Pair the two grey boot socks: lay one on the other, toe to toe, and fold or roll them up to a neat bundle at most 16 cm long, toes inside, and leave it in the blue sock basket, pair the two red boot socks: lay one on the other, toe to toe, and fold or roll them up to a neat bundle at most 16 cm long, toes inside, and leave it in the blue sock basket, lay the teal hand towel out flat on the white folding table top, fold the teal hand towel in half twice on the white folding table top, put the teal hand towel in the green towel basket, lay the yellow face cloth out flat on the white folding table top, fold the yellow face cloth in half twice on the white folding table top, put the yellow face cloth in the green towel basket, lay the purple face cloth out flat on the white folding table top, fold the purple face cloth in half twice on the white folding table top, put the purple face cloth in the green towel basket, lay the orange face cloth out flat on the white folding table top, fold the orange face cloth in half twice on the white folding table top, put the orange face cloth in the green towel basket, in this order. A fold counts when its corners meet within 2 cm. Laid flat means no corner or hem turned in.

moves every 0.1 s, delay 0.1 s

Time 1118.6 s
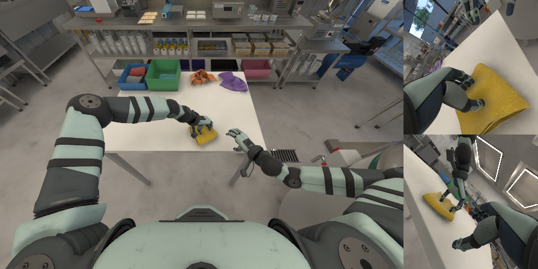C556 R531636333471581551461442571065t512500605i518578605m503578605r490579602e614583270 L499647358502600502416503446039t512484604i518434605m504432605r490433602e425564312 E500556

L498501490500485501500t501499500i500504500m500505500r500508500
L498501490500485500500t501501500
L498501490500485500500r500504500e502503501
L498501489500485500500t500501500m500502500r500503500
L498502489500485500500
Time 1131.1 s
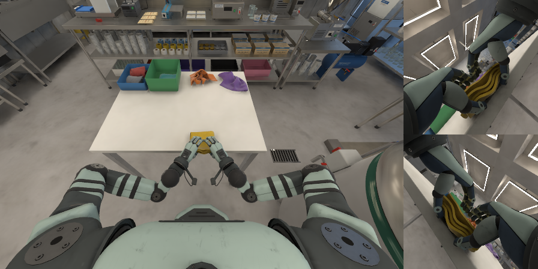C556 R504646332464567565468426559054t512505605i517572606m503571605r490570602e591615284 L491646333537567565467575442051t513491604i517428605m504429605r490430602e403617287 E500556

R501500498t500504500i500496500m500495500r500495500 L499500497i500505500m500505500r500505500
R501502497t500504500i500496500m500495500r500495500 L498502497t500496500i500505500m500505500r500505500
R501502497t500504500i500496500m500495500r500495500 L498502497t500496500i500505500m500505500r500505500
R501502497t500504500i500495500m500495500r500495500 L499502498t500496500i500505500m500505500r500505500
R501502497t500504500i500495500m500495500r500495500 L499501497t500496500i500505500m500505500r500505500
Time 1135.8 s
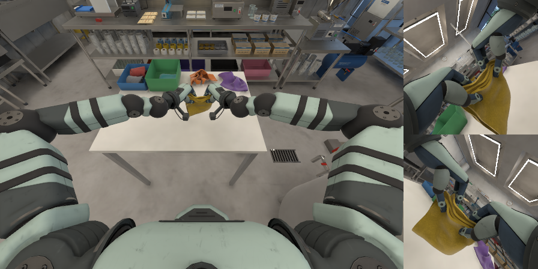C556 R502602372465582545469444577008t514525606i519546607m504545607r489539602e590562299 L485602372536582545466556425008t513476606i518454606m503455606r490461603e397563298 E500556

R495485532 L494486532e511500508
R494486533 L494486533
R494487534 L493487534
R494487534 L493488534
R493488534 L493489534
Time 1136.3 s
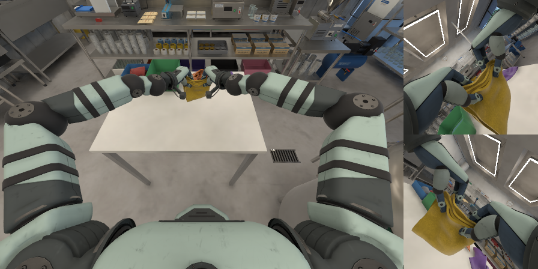C556 R499595390465582545469445577008t514525606i519546607m504545607r489539602e580558304 L482595390536582545466556424008t513476606i518454606m503455606r490461603e403561302 E500556

R493489534501499500500 L493489535
R493490534e467508512 L493490535
R493491532 L494492532
R493493527501500500500 L494494528
R495495519 L495496520
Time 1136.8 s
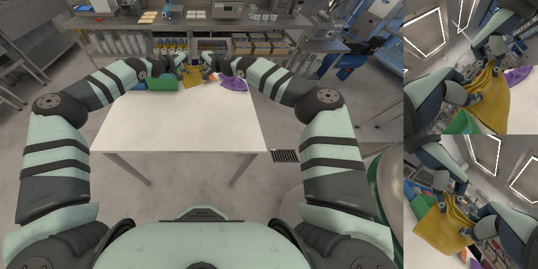C556 R496589408465582545468445577008t514525606i519545606m504545607r489539602e564559310 L478589408536582545466556424008t513476606i518455606m503455606r490461603e414560307 E500556

R497497511 L497497511
R499498504 L499498504
hold
hold
L501499498500499500500
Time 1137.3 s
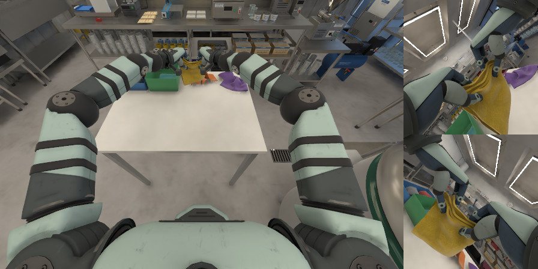C556 R495589413465582545468444577008t514525606i519545606m504545607r489539602e556560311 L477588413536582545466556425008t513476606i518455606m503455606r490461603e420560310 E500556

hold
hold
R501499498
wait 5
B501501500
B505505500
B513511500
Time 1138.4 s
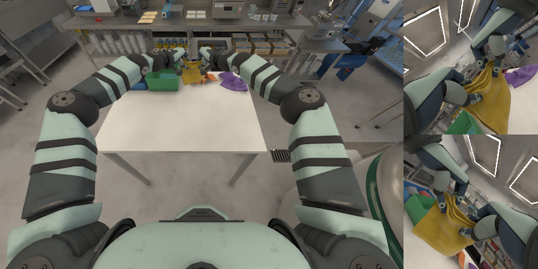C556 R495589413465582545468444577008t514525606i519545606m504545607r489539602e556560311 L477588413536582545467556424008t513476606i518455606m503455606r490461603e420560310 E500556

L498501500 B521517500
B528523500
B534529499
B540534499
B544537499
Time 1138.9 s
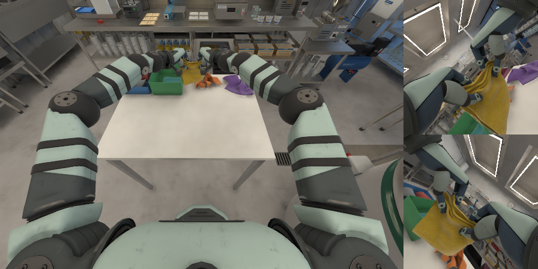C556 R495589414464582545468444577008t514525606i519545606m504545607r489539602e555561312 L477589414536582545467556424008t513476606i518455606m503455606r490461603e420561310 E500556

B547539500
B549541499
B549542499
B549542499
B548540500
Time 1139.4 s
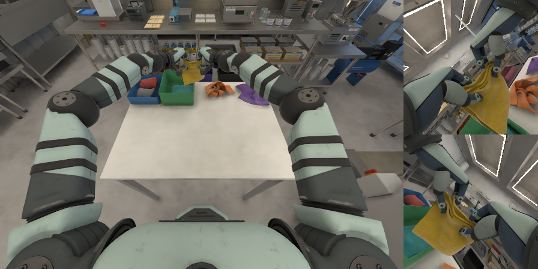C556 R495589413465582545468444577008t514525606i519545606m504545607r489539602e556560311 L477589413536582545467556424008t513476606i518455606m503455606r490461603e420560309 E500556

B545537500
B540534500
B536530499
B530525499
B522519500
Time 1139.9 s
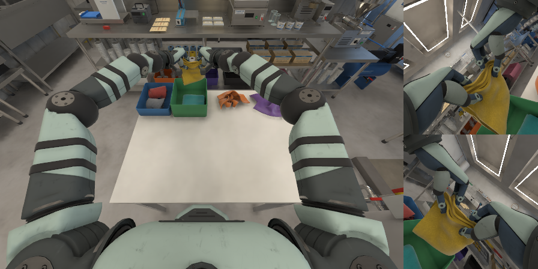C556 R495589413465582545468444577008t514525606i519545606m504545607r489539602e557560311 L477589413536582545467556424008t513476606i518455606m503455606r490461603e420560309 E500556

B515513500
B507506500
hold
hold
hold
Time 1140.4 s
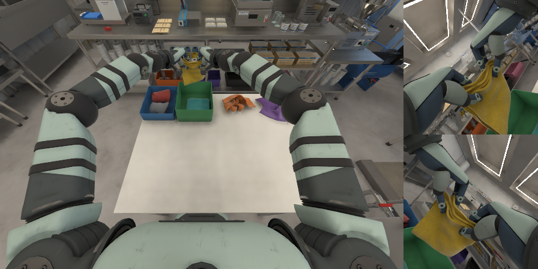C556 R495589413465582545468444577008t514525606i519545606m504545607r489539602e557560310 L478589413536582545467556424008t513476606i518455606m503455606r490461603e420560309 E500556

hold
hold
hold
hold
hold
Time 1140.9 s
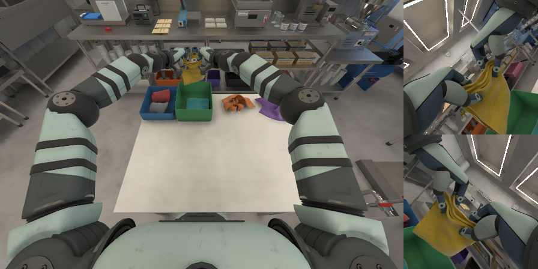C556 R495589413465582545468444577008t514525606i519545606m504545607r489539602e556560311 L477589413536582545467556424008t513476606i518455606m503455606r490461603e420560309 E500556

R501499498
hold
R500500498 L500500499
hold
hold
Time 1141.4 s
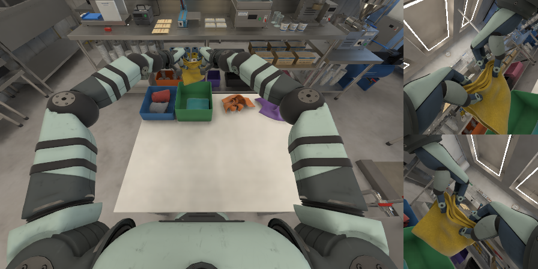C556 R495589413465582545468444577008t514525606i519545606m504545607r489539602e556560311 L477589413536582545467556424008t513476606i518455606m503455606r490461603e420560309 E500556

hold
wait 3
R501501498 L500501498
R501504499501501500500 L501504499500501500500
R501509499501502500500 L501510500501502500500
R500514500501502500500 L501514502502502500500
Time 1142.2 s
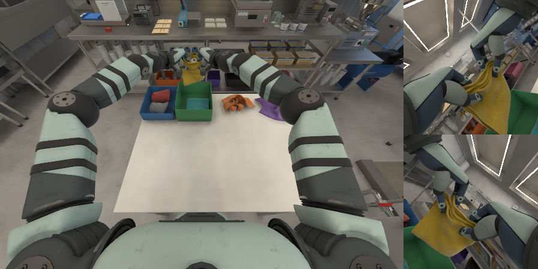C556 R495590413465582546469444576008t514525606i519545606m504545607r489539602e556561312 L477590414536582545467556424008t513476606i518455606m503455606r490461603e420561310 E500556

R500518500502503500500 L501518502502503500500
R500520500502503500500 L501519502501504500500
R501520499502503500500 L501520502501504500500
R500520499502503500500 L501520502502503499500
R500520500502504501500 L501521502502503499500
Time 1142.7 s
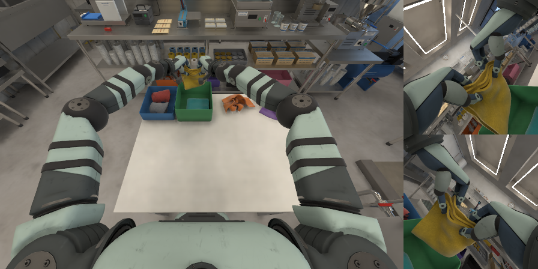C556 R495599414468581549472442577008t513525606i519545606m504545607r489539602e556566312 L478599415539581545462558428008t513476606i518455606m503455606r490461603e422567311 E500556

R500521500502504500500 L500520502502504500500
R500521499502504500500 L501521502502504500500
R500520499502504500500 L500520501502503500500
R500518499502503500500 L500518501502503500500
R500515499502503500500 L500515500502503500500
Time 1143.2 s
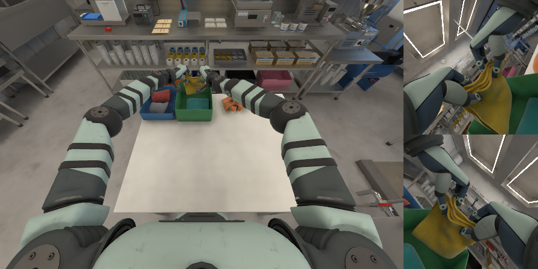C556 R495611415471579554478439576008t513525606i519545606m504545607r489539602e555572313 L478610417542579545458560432008t514476606i518455606m503455606r490461603e427576312 E500556

R500511499 L501511499
R500506498 L500506498501501499500
hold
L500499497500500500500
hold
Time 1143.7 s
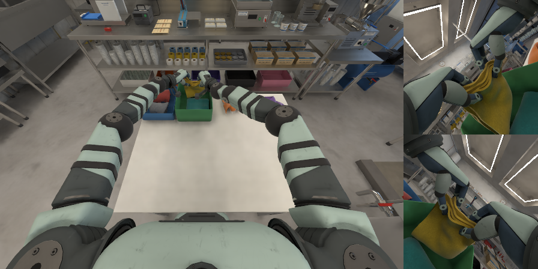C556 R495616415473578556480438576008t513525606i519545606m504546607r489539602e553576313 L478616418544578544456562435008t514475606i518455606m503455606r490461603e432582313 E500556

hold
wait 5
R501500498 L500500497
R501502498499500500500 L500502496499500500500
R501506498498500500500 L501505495498499501500
R500508497497499501500 L501508493497499501500
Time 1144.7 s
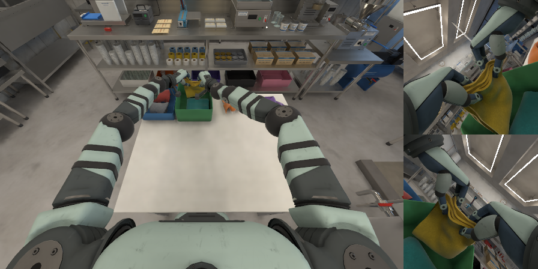C556 R495617415473579556480439576008t513525606i519545606m504546607r489539602e553576313 L478617418544578544456561434008t514475606i518455606m503455606r490461603e432582313 E500556

R501509495496499501500 L500508492496498500500
R502508493495499501500 L500508490495498500500
R502508491495498501500 L501507488495498501500
R502507489495497501500e505505500 L501507487495498501500
R502507488494497500500e506504499 L501507487494498501500
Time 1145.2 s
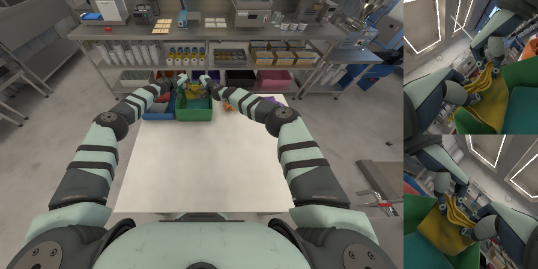C556 R495622413470582549479444580008t513525606i519545606m504545607r489539602e554577313 L478621415542582539457556429008t514476606i518455606m503456606r490461603e428581312 E500556

R502507489494498500500 L500507486493498501500
R500507489493498500500 L501507487493497501500
R501507490493497501500 L500507487494497501500
R501505491494497501500 L500506488494498501500
R501505492495498500500 L499504490495498501500
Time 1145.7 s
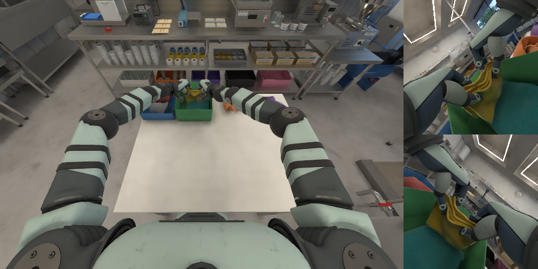C556 R495626408467587538475454585008t513525606i519545606m504545607r489539602e557577312 L478626409539587531460546421008t513476606i518455606m503456606r490461603e422577311 E500556

R500503494496498500500 L500502493496498501500r500502499e500504500
R501502495 L500502494e501504501
hold
L500499498500500500500
hold
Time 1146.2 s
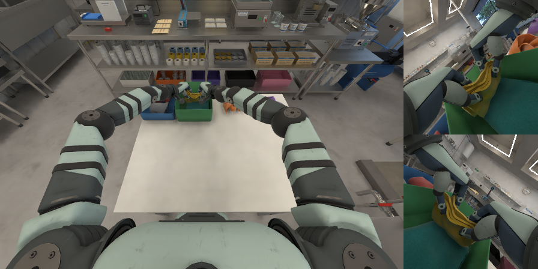C556 R495628405466589532473459587008t513525606i519545606m504545606r489539602e558577312 L478628406537589527462541417008t513476606i518455606m503456606r489461602e420577311 E500556

hold
hold
hold
L500498497
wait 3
R500500498499500500500 L500500498499500500500
R500501497497500500500 L500502496497499500500
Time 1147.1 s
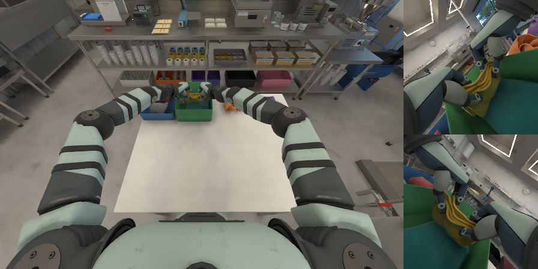C556 R495628405466589532473459587008t513525606i519545606m504545606r489539602e558577312 L478628406537589527462541417008t513476606i518455606m503456606r489461602e420577311 E500556

R500503495495499500500 L500504494495499500500
R501505493493498500500 L500505493494498500500
R501507491492498501500 L500507492492498500500
R501509491490498501500 L500509492490498500500
R500510492489498500500 L500510492489498501500
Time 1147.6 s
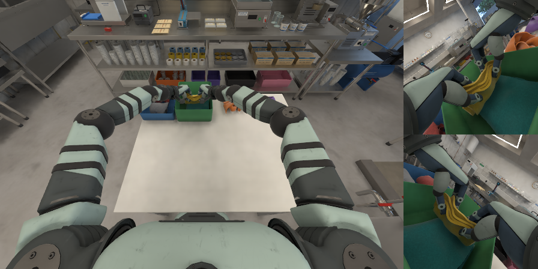C556 R495631402465591521471468590008t513524606i519545606m504545606r489538602e557577313 L478631403537591518464532412008t513476606i518455606m503456606r489461602e421577311 E500556

R499509493489498500500 L500510491489498501500
R500509493489499500500 L499509492489498501500
R500510494489499499500 L499509493489499500500
R501509495489499499500 L500509495489500500500
R500507495491500500500 L500508496490500500500
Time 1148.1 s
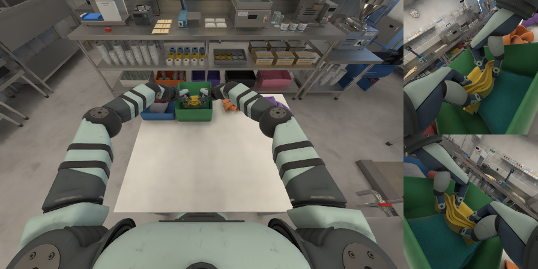C556 R494637399464593501469487594008t513524606i519544606m504544606r489538601e549577313 L477637399536593500467513407008t513477606i518456606m503456605r489462602e426576312 E500556

R500504496494500500500 L500505496493500501500
R501502496496500500500 L500502496496500501500
Rt501520494
hold
hold
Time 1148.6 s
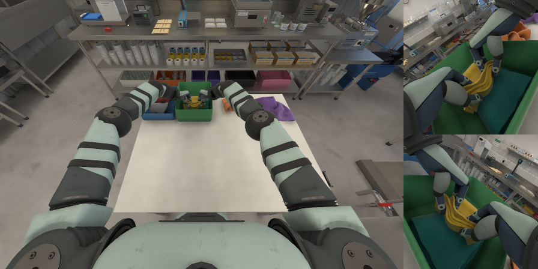C556 R494639399464593492469496595008t513524606i519544606m504544606r489538601e539580312 L478639398536593492467504406008t513477606i518456606m503457605r490462602e433577313 E500556

L500500498
hold
Rt501517495i498493497m500498498r500502501 L500500497t501484495i499508497m500502499r500499500
R501499495t500505498i499506500m499508500r499511502 Lt500495498i500495501m500491501r499490501
Rt500491499i500518501m500517500r499528502 L499499496t500508498i500478501m500483500r498478501
R502498495499500500500t501487499i500524501m500519500r498528500 L499499496t500513499i499479500m500479500r498472500
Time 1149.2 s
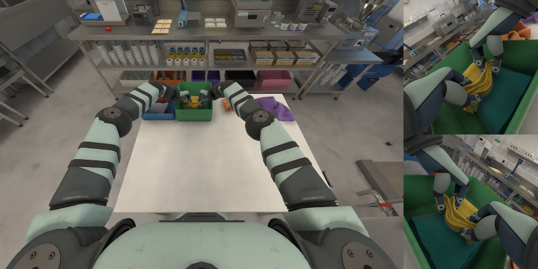C556 R494639398464593492469496595010t512523606i518544606m504546606r489541602e540579312 L478639398536593492467504406010t513477606i518455606m503455606r489460602e433577314 E500556

R502498495t501485499i499522498m500515500r501520499 Lt500515499i499481498r501476499
R501498494t500491499i499513497m500511499 L500499496499500500500t500509500m500489500r503484498
Rt500497499i500504498m500506499 Lt500503500r504489498
R502499495500499500500 L500498496i500499500r501496499
R501499495t500501500m500501500 Lt500499500r499502501
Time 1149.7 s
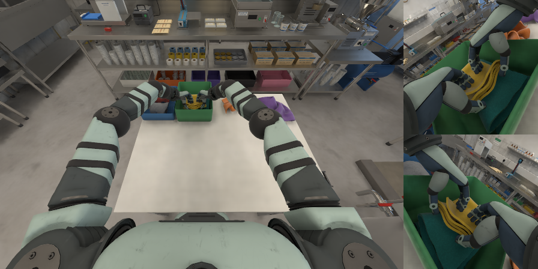C556 R495639397464593492469496595047t513509604i517569605m503568605r489568602e542578313 L477639398536593491467503406047t513491605i517431605m503432606r490428601e432577313 E500556

R501499495499500500500 L499499496
R501498495 L499499496499500500500
R501498495 Lr500502500
R502498495499500500500 L501498496499500500500
hold
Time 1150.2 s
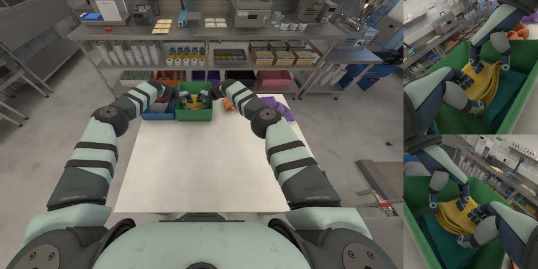C556 R495639396464593490468497595046t513510604i518569605m503569605r489569602e543578313 L477639397536593490467503406046t513490604i517432605m503431606r490430602e431576313 E500556

R501498495 L500499496499500500500
R501498495499500500500 L499499496
L500498496499500500500
R501499496499500500500 L500498496
R501499495 L500498496499500500500
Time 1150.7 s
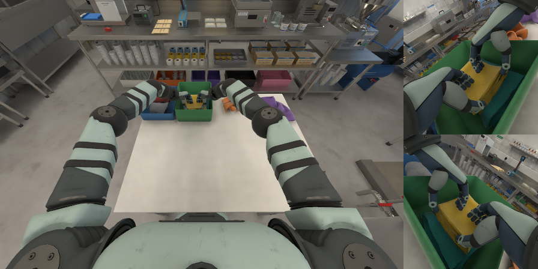C556 R495638396464593489468499595046t513510604i518569605m503569605r489569602e543577313 L477639396536593488467501406046t513490604i517432605m503431606r490431602e430575313 E500556

R501498495499500500500
L500498497499500500500
L500499497
hold
hold
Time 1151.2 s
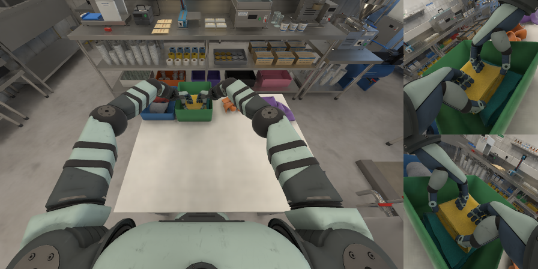C556 R495638395464592487468501595046t513510604i518569605m503569605r489569602e544577313 L476638395536592487467499406046t513490604i517432605m503431606r490431602e430575313 E500556

hold
R501499496
R501499495
hold
hold
hold
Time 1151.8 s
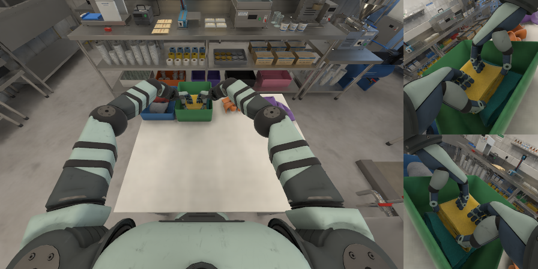C556 R495638395464592487468501595046t513510604i518569605m503569605r489569602e545577313 L476638395536592487467499406046t513490604i517432605m503431606r490431602e430575313 E500556

R501495497 L500495497
R501491497 L500490497
R501485498 L500483498
R502480498 L500478498
R503475499 L498475498
R505474499 L497474498
